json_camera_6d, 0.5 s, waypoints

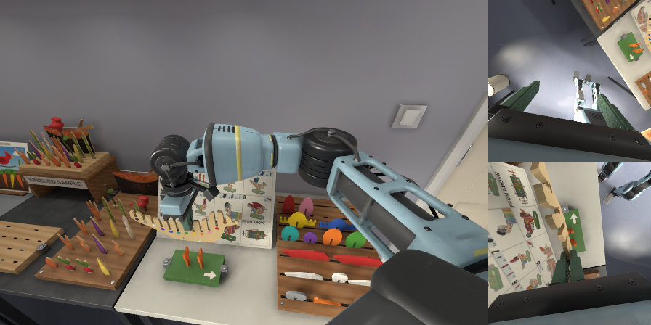R -146 162 511, 1 85 53, -12 53 -84, 5. L -401 112 84, 0 85 53, 88 -25 41, 110. Base. Head -28 32. Camera 600, 0 -85 -53
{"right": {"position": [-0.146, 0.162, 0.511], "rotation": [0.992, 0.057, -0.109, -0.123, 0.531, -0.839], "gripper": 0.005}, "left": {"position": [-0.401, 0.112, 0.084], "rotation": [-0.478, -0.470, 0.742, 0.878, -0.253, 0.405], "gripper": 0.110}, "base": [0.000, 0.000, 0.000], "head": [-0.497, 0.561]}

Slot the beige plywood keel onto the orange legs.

{"right": {"position": [-0.152, 0.187, 0.524], "rotation": [0.992, 0.062, -0.107, -0.123, 0.531, -0.838], "gripper": 0.000}, "left": {"position": [-0.400, 0.112, 0.085], "rotation": [-0.478, -0.470, 0.742, 0.878, -0.254, 0.405], "gripper": 0.110}, "base": [0.000, 0.000, 0.000], "head": [-0.496, 0.561]}
